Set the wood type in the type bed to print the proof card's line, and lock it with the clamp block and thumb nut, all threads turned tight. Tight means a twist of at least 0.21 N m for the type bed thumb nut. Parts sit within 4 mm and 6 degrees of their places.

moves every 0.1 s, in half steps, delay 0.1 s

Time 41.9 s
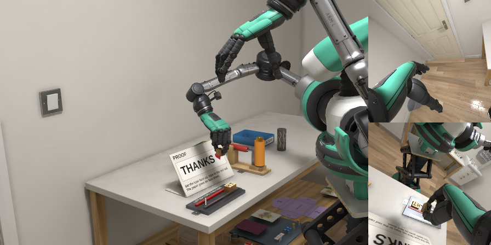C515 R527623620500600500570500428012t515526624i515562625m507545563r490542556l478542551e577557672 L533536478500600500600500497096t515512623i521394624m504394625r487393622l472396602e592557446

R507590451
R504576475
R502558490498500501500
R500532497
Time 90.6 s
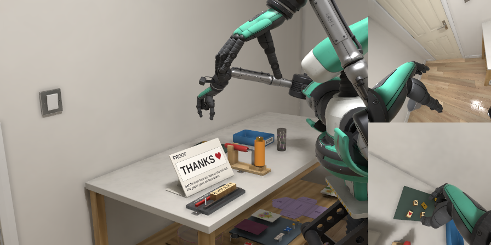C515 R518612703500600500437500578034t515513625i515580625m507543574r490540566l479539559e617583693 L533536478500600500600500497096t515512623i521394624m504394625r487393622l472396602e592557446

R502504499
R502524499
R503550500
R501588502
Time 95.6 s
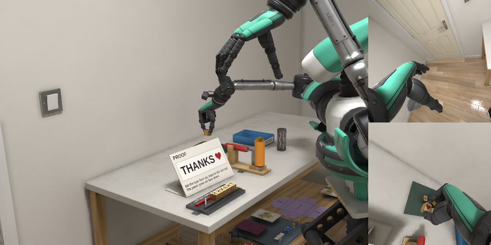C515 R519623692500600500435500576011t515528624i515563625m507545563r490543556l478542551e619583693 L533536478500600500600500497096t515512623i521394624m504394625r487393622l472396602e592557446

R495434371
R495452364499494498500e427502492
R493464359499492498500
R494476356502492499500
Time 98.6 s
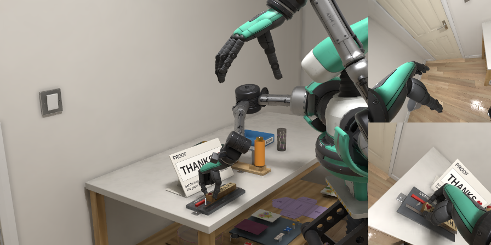C515 R516653592500600500423500564011t515528624i515563625m507545563r490543556l478542551e557586656 L533536478500600500600500497096t515512623i521394624m504394625r487393622l472396602e593557446

R505506506
R503504503
hold
hold
Rt501509498i501491498
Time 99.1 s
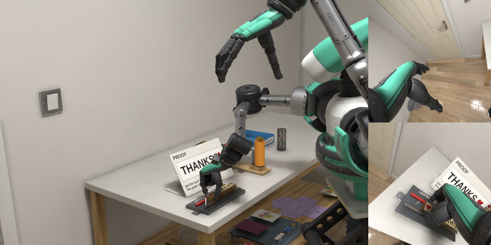C515 R516654593500600500423500564012t516527624i515563626m507545563r490543556l478542551e557586657 L533536478500600500600500497096t515512623i521394624m504394625r487393622l472396602e593557446

Rt501500500i500499500
Rt500499500i500501500
Rt500499500i500501500
Rt500498500i500502500
Rt500498500i500502500
R502500499t499492500i500509500m500499504r500498504l500498503
Rt499494500m500499506l500499503
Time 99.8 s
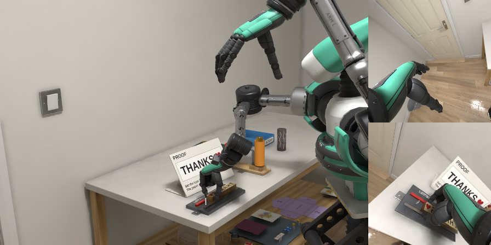C515 R517654593500600500423500564016t516524625i515566626m507545563r490543556l478542551e557586657 L533536478500600500600500497096t515512623i521394624m504394625r487393622l472396602e593557446

Rt499496500m499500506r500498507l501498506
Rm499500506r500500504l501499504
Rm500500505r500500504l500500503
Rt500501500m500499504l500500502
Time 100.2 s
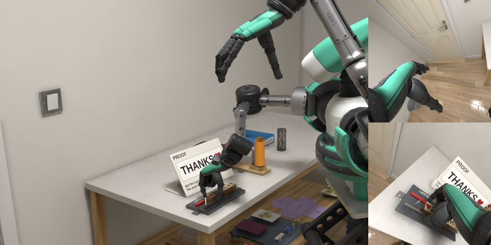C515 R517654593500600500423500564025t515519625i515574626m506544569r490541561l478540555e557587657 L533536478500600500600500497096t515512623i521394624m504394625r487393622l472396602e593557446

R500490500m500500502r500500502
R500472500m500500501r500500502e501482502
R502448509l501500501e508470512
R507424523501502502500r500499501e517462525
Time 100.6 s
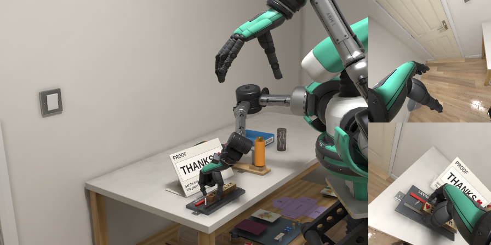C515 R517652593500600500423500564024t515520625i515574626m506543574r490541565l478540558e557585657 L533536478500600500600500497096t515512623i521394624m504394625r487393622l472396602e593557446

R515410551500506500500e535462549
R523404581500510500500l500499501e556462570
R529410605500514500500e577466584
R529420618500516500500
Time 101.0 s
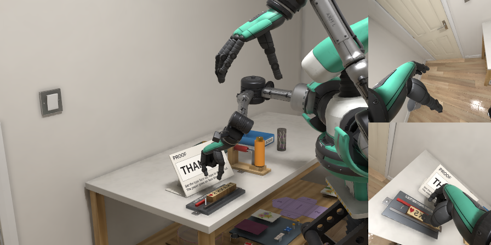C515 R519636601499600500425499567024t515520625i515574626m506543574r490540566l479539559e564578666 L532536478500600500600500497096t515512623i521394624m504394625r487393622l472396602e593557446

R526428626500516497500
R523438632500516497500
R521444636502516499500
R517452637500518500500
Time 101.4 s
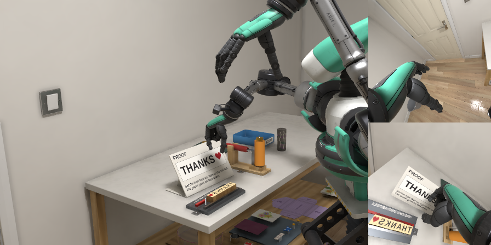C515 R523622623499600499432500573024t515520625i515574626m506543574r490540566l478539560e583575682 L533536478500600500600500497096t515512623i521394624m504394625r487393622l472396602e593557446

R514458640500518500500
R508464642500518500500
R504474643502516499500
R501482643502516499500
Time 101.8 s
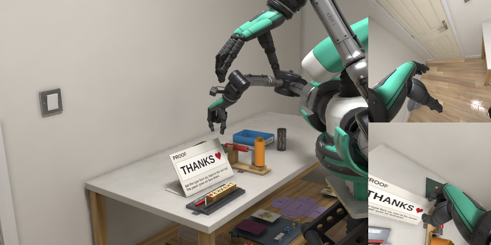C515 R526612654499600499442500581024t515520625i515574626m506543574r490540566l478539560e603579691 L533536478500600500600500497096t515512623i521394624m504394625r487393622l472396602e593557446

R496490644502516499500
R492498645500518500500
R487510645501516502500
R484522642501516502500
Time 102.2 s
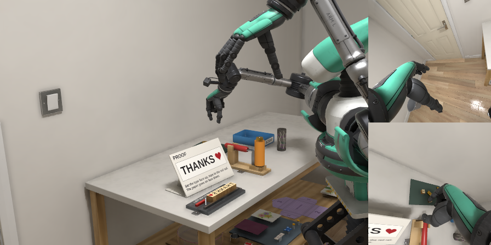C515 R525610683500600499451501587024t515520625i515574626m506543574r490540566l478539560e615582693 L533536478500600500600500497096t515512623i521394624m504394625r487393622l472396602e593557446

R480536638501516502500
R477554632501514502500
R477576619501512502500
R478596602501512502500
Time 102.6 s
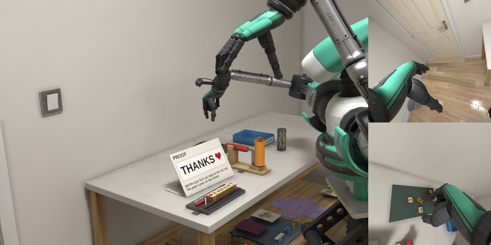C515 R522616711500600498461501592024t515520625i515574626m506543574r490540566l478539560e616583693 L533536478500600500600500497096t515512623i521394624m504394625r487393622l472396602e593557446

R481610578503510500500
R487612552
R491602529501502502500
R495582512e489504499
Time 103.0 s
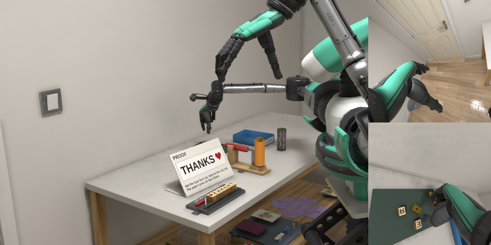C515 R518636728500600499467501594024t515520625i515574626m506543574r490540566l478539560e612585693 L533536478500600500600500497096t515512623i521394624m504394625r487393622l472396602e593557446

R496554501e492500499
R497524497e497498500
hold
hold
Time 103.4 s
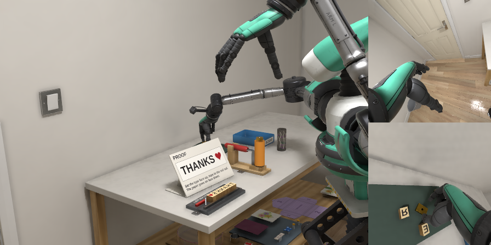C515 R518648729500600499467501594024t515520625i515574626m506543574r490540566l478539560e610585692 L533536478500600500600500497096t515512623i521394624m504394625r487393622l472396602e593556446

hold
hold
R500516500501502502500
R500532500
R500540500502502499500
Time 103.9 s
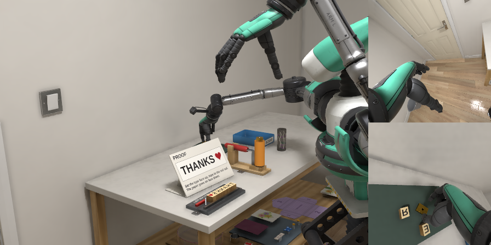C515 R518649729499600499468500595024t515520625i515574626m506543574r490540566l478539560e610586692 L533536478500600500600500497096t515512623i521394624m504394625r487393622l472396602e593556446

R500536500
R500528500
R500518500
hold
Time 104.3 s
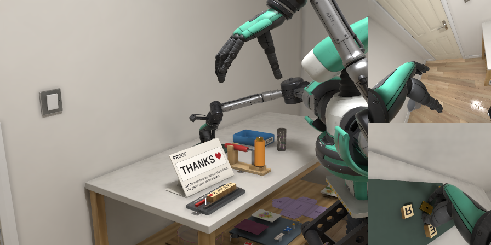C515 R518657729500600500468500595024t515520625i515574626m506543574r490540566l478539560e608587692 L532536478500600500600500497096t515512623i521394624m504394625r487393622l472396602e593556446

R502502499
hold
Ri500499499
hold
Rt500505500i500494500
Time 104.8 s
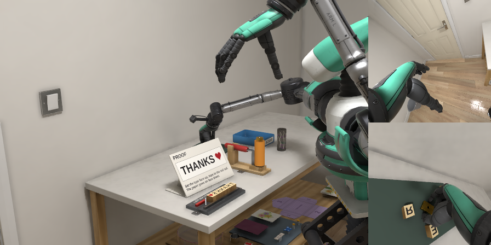C515 R518657729499600500468500595024t515520625i515574625m506543574r490540566l478539560e608587692 L533536478500600500600500497096t515512623i521394624m504394625r487393622l472396602e593556446

Rt500505500i500496500
Rt500505500i500496500
Rt500505500i500494500
Rt500506500
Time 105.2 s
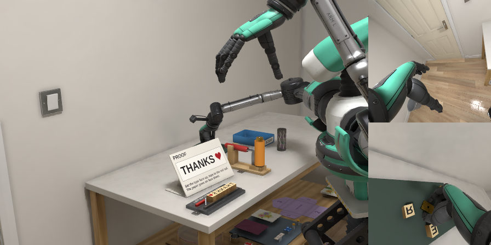C515 R518657729499600500468500595019t515523625i515570625m506543574r490540566l478539560e608587692 L533536478500600500600500497096t515512623i521394624m504394625r487393622l472396602e593556446

Ri500495500
Rt500507500i500499500
Rt500507499
Rt500508499
Rt500509499
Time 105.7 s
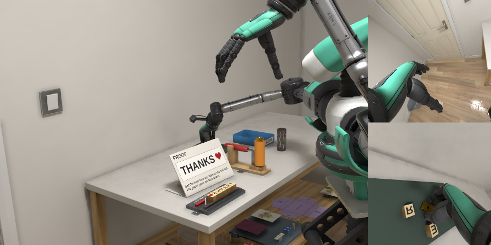C515 R518657729499600500468500595013t515528625i515567626m506543574r490540566l478539560e608587692 L533536478500600500600500497096t515512623i521394624m504394625r487393622l472396602e593556446

Rt500506499i500494499
Rt501512497i501488497m500500498r500500498l501501498
Rt502518494i503482494m500500497r500500497
Rt502519493i503482494m500500497l501500497
R500500503t502521493m500500497r500500497l501500497
R500496503m500500497r500500497
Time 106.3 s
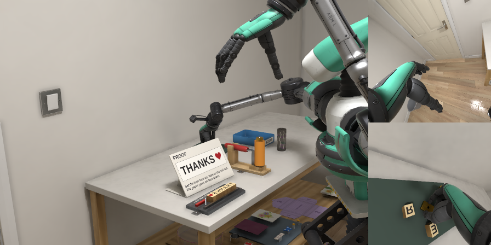C515 R518657729499600500468500595010t515529625i516564625m507544571r490540563l479540557e608587692 L533536478500600500600500497096t515512623i521394624m504394625r487393622l472396602e593556446

R501482502t502520494m500500497l500500498
R500464500m500500497r500500497l500500498
R500454500
R499458498m500500497r500501497l500501498
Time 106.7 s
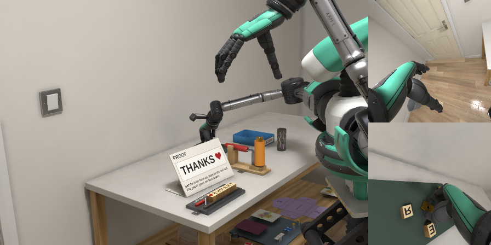C515 R518654729500600500468500595010t515529625i515564625m507544568r490540560l479539554e609586692 L532536478500600500600500497096t515512623i521394624m504394625r487393622l472396602e593556446

R502474499
R500488500
Rm500501498r500501498l500501498
hold
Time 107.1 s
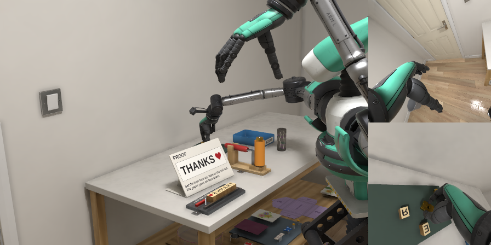C515 R518649729499600500468500595010t515529625i515564625m507544565r490541558l479540553e610586692 L533536478500600500600500497096t515512623i521394624m504394625r487393622l472396602e593556446

hold
Rr500502499l500501500
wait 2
R500474494
R501446489
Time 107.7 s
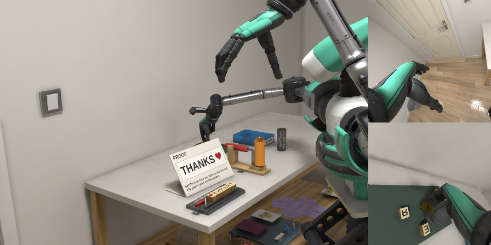C515 R518648729499600500468500595010t515529625i515564625m507545563r490543556l478542551e610586692 L533536478500600500600500497096t515512623i521394624m504394625r487393622l472396602e593556446

R499414469500498500500
R498400446500494500500
R494396417500490500500
R494408396500488500500
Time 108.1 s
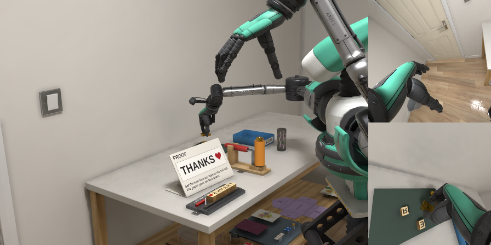C515 R517634724499600500467500594010t515529625i515564625m507545563r490543556l478542551e612584693 L533536478500600500600500497096t515512623i521394624m504394625r487393622l472396602e593556446

R493424381500488500500
R493438371499486498500
R493452365500486497500
R492462361500484497500
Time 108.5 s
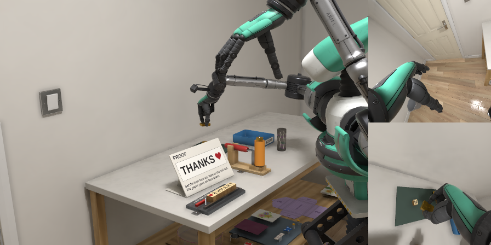C515 R516618701498600500459499591010t515529625i515565625m507545563r490543556l478542551e611583693 L533536478500600500600500497096t515512623i521394624m504394625r487393622l472396602e593556446

R491470359499484498500e455484491
R491478356499484498500e447480488
R491486356499484498500e439478485
R492496355499484498500
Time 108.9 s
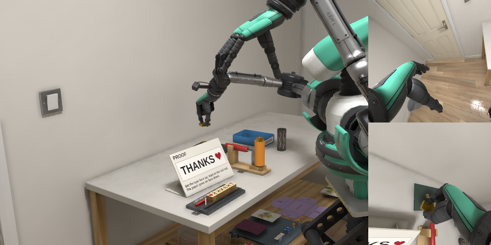C515 R515612674499600501450499586010t515529625i515565625m507545563r490543556l478542551e603580691 L533535478500600500600500497096t515512623i521394624m504394625r487393622l472396602e594556446

R491500356500484500500
R489504358500484500500
R492514358500484497500e416482456
R493520359499484498500
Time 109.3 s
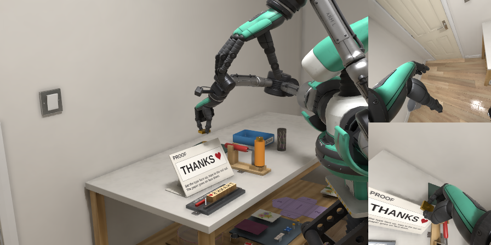C515 R513612645499600501440499580010t515529625i515564625m507545563r490543556l478542551e588577685 L532536478500600500600500497096t515512623i521394624m504394625r487393622l472396602e593556446

R493526362500486500500
R492538363500486500500e417484430
R490548368500486500500e423482424
R491558372500486500500e429478416
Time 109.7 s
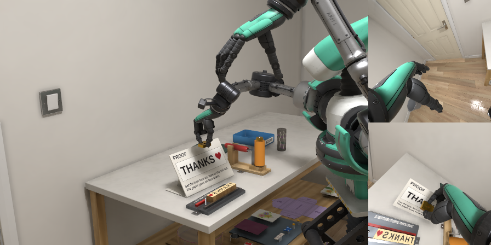C515 R512617617500600501433499574010t515529625i515564625m507545563r490543556l478542551e571575673 L533536478500600500600500497096t515512623i521394624m504394625r487393622l472396602e593556446

R493572383500486500500e436498415
R494584396498488501500e445516423
R497592420497490500500e459536438
R498592446e470542454
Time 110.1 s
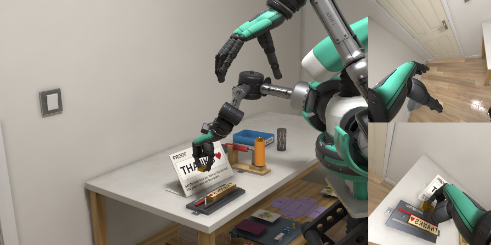C515 R511631594500600502426499568010t515529625i515564625m507545563r490543556l478542551e558573656 L533536478500600500600500497096t515512623i521394624m504394625r487393622l472396602e593556446

R497578473498496501500e483536472
R499560487
R500532497
hold
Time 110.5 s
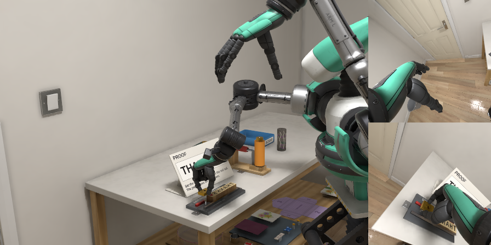C515 R511647586500600501424499565010t515529625i515564625m507545563r490543556l478542551e554581649 L532536478500600500600500497096t515512623i521394624m504394625r487393622l472396602e593556446

hold
R500498500
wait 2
R503500500
R506502500
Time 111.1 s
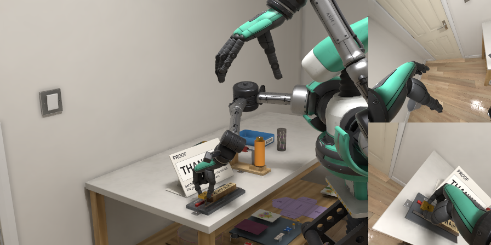C515 R511649586500600501424499565010t515529625i515564625m507545563r490543556l478542551e553582649 L533536478500600500600500497096t515512623i521394624m504394625r487393622l472396602e593556446

R504504502
R501506502
R500508500
R500508500
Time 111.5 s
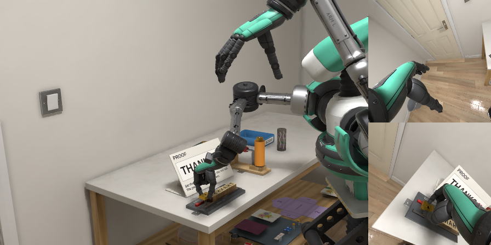C515 R511650586500600501424499565010t515529625i515564625m507545563r490543556l478542551e554582649 L533536478500600500600500497096t515512623i521394624m504394625r487393622l472396602e593556446

R500506500
hold
hold
hold
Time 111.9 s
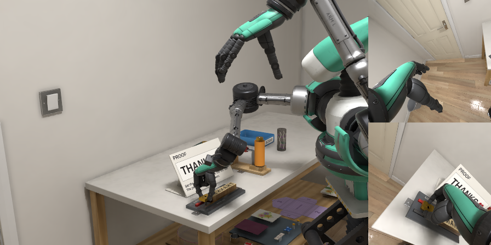C515 R511651586500600501424499565010t515529625i515564625m507545563r490543556l478542551e553583649 L533536478500600500600500497096t515512623i521394624m504394625r487393622l472396602e593556446

R502506499
R502512499
R500516500
R500512500
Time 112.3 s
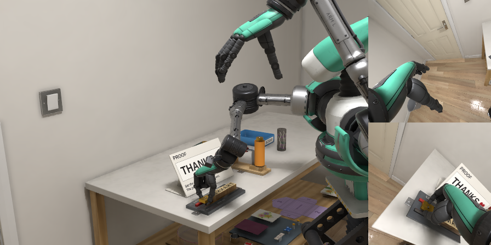C515 R511653586500600501424499565010t515529625i515564625m507545563r490543556l478542551e553583648 L533536478500600500600500497096t515512623i521394624m504394625r487393622l472396602e593556446

R500508500
hold
hold
Rt501510498i501491498
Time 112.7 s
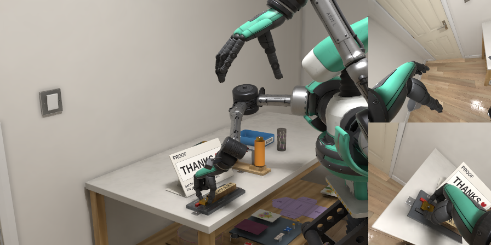C515 R511654586500600501424499565010t515529625i515565625m507545563r490543556l478542551e553584648 L533536478500600500600500497096t515512623i521394624m504394625r487393622l472396602e593556446

Rt500499500i500499500
Ri500501500
Rt500498500i500501500
Rt500498500i500502500
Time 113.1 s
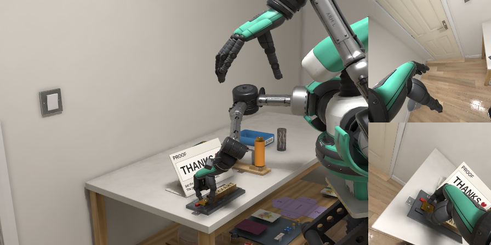C515 R511654586500600501424499565013t515527625i515566625m507545563r490543556l478542551e553584648 L533536478500600500600500497096t515512623i521394624m504394625r487393622l472396602e593556446

Rt500498500i500503500
Rt500491500i500510500m500499504r500498504l501498502
Rm500499507l500499503
Ri500505500m500498507r500498507l501498505
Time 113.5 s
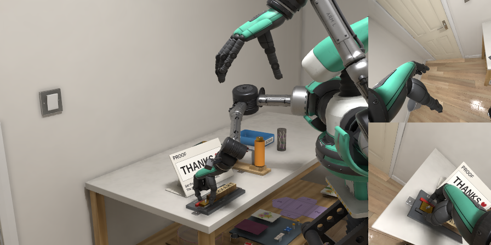C515 R511655586500600501424499565021t515522625i515573625m507544565r490542558l478541552e553584648 L533536478500600500600500497096t515512623i521394624m504394625r487393622l472396602e593556446

Rm499500506l500499503
Rm499500504r500500503
Rm500501503r500500502l500500502
R500490500r500500502
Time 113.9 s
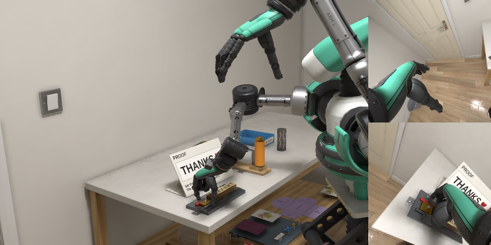C515 R511655586500600501424499565026t514518625i515575625m506543573r490541563l478540556e553584648 L533536478500600500600500497096t515512623i521394624m504394625r487393622l472396602e593556446

R500472500
R500446503r500500502l500500502
R501422507e509460516
R503402521e515448524
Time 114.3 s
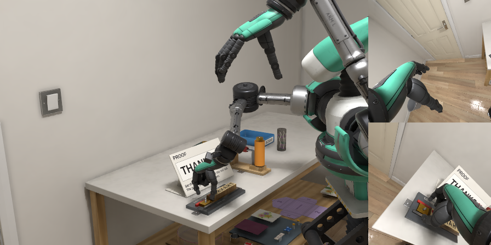C515 R511648586499600501424499565027t515518625i515575625m507544574r490541566l478540558e554583649 L532536478500600500600500497096t515512623i521394624m504394625r487393622l472396602e593556446

R503386540l501499501e527444540
R505386563500502497500e540450558
R506396585
R506416604
